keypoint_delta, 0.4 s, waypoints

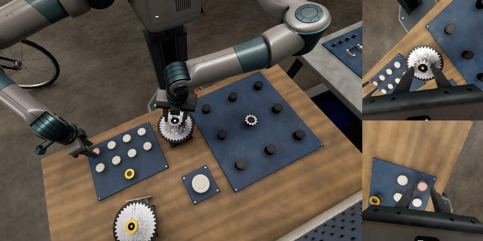R -434 749 225, 1 100 0, -56 0 83, 53. L -64 652 316, -12 99 1, 99 12 -10, 58. Base. Camera 799, -5 90 43, 100 6 0

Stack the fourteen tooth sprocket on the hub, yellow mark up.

R499511501501499499501500499 L503506498490499506509501505 B500501500
